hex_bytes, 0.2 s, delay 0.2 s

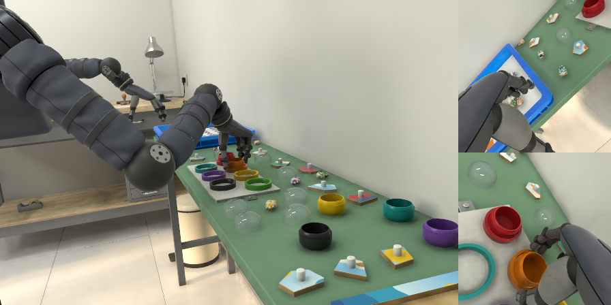R -5 267 1052, 0 100 0, 64 0 77, 64, tips 15 7 124, 24 86 126, 6 87 125, -10 41 64, -22 40 57. L -315 166 1362, 0 100 0, -100 0 -9, 96, tips 15 12 123, 21 -106 124, 4 -106 125, -13 -107 122, -28 -104 102. Base. Camera 301, -2 22 97, 100 8 0

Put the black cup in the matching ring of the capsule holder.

6E97457778007FF80F53E8008008008008008008008008008008008007FF7F180E800800800800800800000800800800800800800800800800800800800800800800800800800
